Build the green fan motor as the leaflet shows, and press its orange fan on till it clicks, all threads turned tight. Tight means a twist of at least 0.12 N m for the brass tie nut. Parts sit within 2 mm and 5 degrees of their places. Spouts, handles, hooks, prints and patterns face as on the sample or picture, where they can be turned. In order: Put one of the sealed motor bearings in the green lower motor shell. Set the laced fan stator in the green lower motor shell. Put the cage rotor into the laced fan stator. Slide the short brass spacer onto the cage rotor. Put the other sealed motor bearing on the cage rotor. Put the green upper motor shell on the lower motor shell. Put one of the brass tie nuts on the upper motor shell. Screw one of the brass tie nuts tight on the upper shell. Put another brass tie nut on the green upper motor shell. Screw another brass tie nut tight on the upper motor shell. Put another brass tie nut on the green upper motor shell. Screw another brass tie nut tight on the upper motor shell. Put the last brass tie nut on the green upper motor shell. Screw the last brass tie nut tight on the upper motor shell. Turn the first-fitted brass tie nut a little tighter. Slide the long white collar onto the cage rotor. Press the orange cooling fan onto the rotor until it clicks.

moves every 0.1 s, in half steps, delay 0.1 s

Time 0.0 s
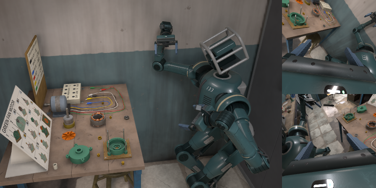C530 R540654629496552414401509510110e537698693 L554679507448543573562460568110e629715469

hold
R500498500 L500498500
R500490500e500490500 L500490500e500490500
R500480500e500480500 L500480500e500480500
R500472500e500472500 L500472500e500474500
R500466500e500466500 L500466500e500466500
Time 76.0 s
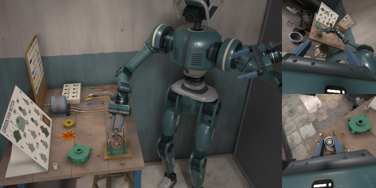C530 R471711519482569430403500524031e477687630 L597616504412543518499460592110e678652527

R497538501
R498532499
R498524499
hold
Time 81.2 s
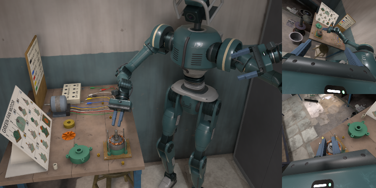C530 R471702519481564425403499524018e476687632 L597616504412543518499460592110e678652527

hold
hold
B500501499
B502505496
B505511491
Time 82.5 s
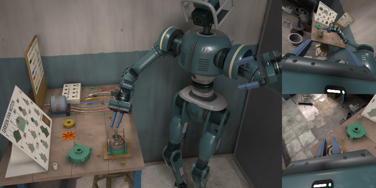C530 R469701513472564428406499535018e487686624 L592616483414543529510460591110e675652496

B515532473
B514530474
B512527477
B510523481
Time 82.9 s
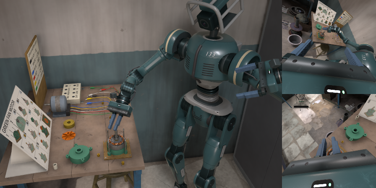C530 R467701509466564431410499543018e495686618 L587617468417543536518460590110e671652474

B508518485
B506513489
B503507493
L499500502 B502503496
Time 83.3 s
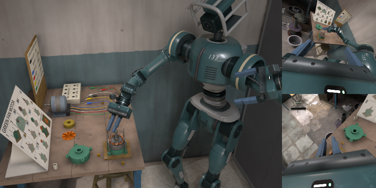C530 R466701507463564433412499548018e499686614 L584617460419543540522460589110e667652462

B507505493
B517511485
B527518475
B535524467
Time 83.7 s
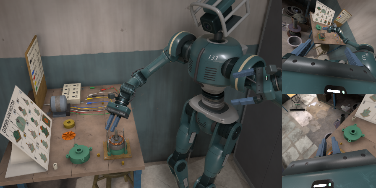C530 R463700507461564434413499550018e499686613 L580616457420543542525460588110e663652456

B542528461
B546530457
B548531455
B548531455
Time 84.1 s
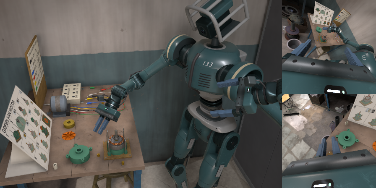C530 R448701503453564439420499560018e496686605 L558617440426543551535460585110e641652430

B546529457
B541526462
B534522468
B526517475
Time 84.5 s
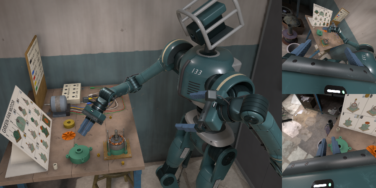C530 R430701501446564445428499570018e491686596 L530617424433543561546460579110e612652403

B516511484
B507505494
hold
hold
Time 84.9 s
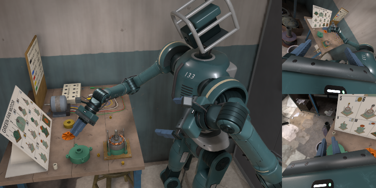C530 R423701501443564448432499573018e489686593 L519617419437543564550460577110e599652394

hold
hold
R500524504506502494538
R500548512509504489500
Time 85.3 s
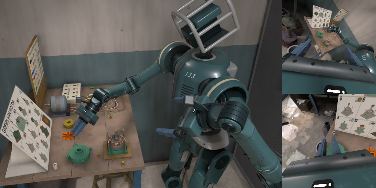C530 R423701502443564448432499573018e489686593 L520617419436543564550460577110e600652394

R499566516512506484500
R501576517515508481500
R501572513513506482500
R502564511512504484500
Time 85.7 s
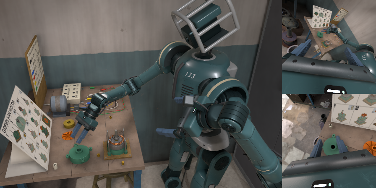C530 R423714505449574457435499576049e490687591 L520617419436543564550460577110e600652394

R502548508510504488500
R502532504507504493500
R502516501
R499504502501500498500
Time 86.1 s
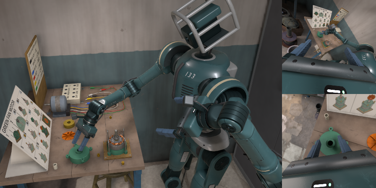C530 R424725506455582464438500578056e490688588 L519617419436543564550460577110e600652394

hold
hold
hold
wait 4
R502508501
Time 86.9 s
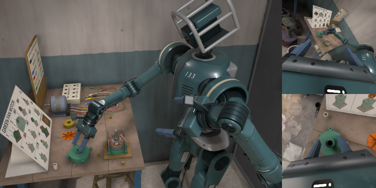C530 R423726507455582465438500578056e490688587 L520617419436543564550460577110e600652394

R503518499
R502524501
R502522501500500500487
R502518501
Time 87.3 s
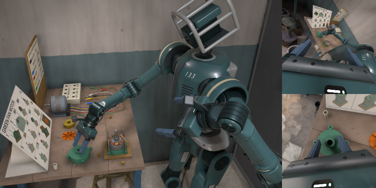C530 R424729507455582465438500578056e490689587 L520617419436543564550460577110e600652394

R501512498
hold
hold
R500500500500500500480
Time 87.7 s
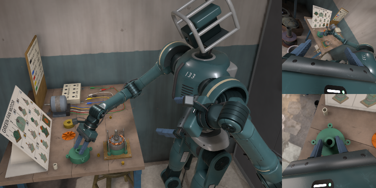C530 R424732507455582465438500578043e491690587 L520617419436543564550460577110e600652394

hold
hold
hold
hold
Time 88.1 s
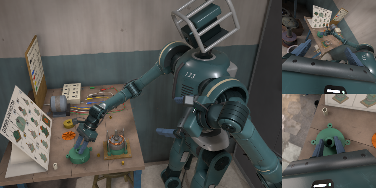C530 R424732507455582465438499578034e491690587 L520617419436543564550460577110e600652394

hold
R502482501
R504464500
R513442501499494502500
R529430507500488500500
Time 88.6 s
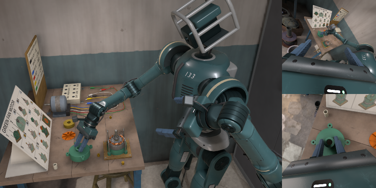C530 R425727507456582465437500578034e490689588 L519617419436543564550460577110e600652394

R545424512500482500500
R560424517500480500500
R573426520500478500500
R580432520500478500500
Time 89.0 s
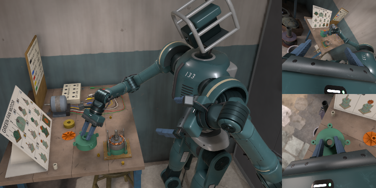C530 R436711510461583459427500569034e489685595 L519617419436543564550460577110e600652394

R583438522500478500500
R587444524500478500500
R591452524500480500500
R591468524500480500500
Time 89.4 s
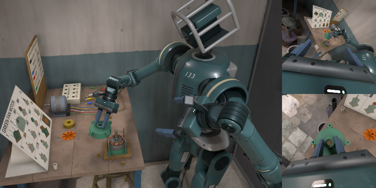C530 R455698515468583453417500556034e490682605 L519617419436543564550460577110e600652394

R579508521500478500500
R559546516500480500500
R532560509498488499500
R511554502
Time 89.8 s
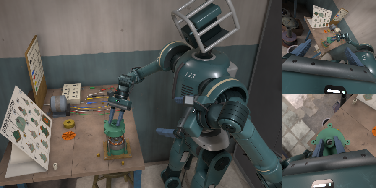C530 R470702519475582449410500543034e496682615 L520617419436543564550460577110e600652394

R502542501
R502528501
R502512501
hold
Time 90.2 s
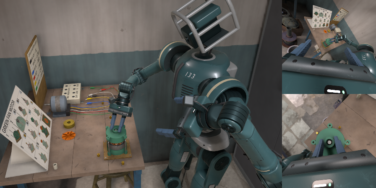C530 R471710519476582449409500542034e500684617 L519617419436543564550460577110e600652394

hold
R500500500
R499504502
R499508502
R499510502
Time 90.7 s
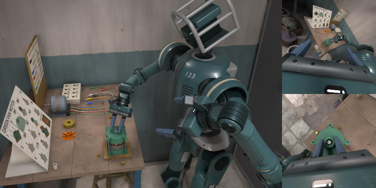C530 R471711519476582449410500543034e501684617 L519617419436543564550460577110e600652394

R500510500
R500510500
R500512500
R500510500
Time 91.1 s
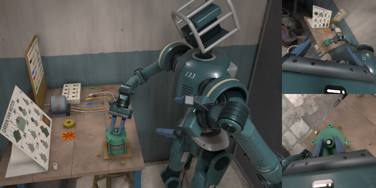C530 R471714519476582448409500542034e502685618 L520617419436543564550460577110e600652394

R500508500
R500508500
R500510500
R500512500
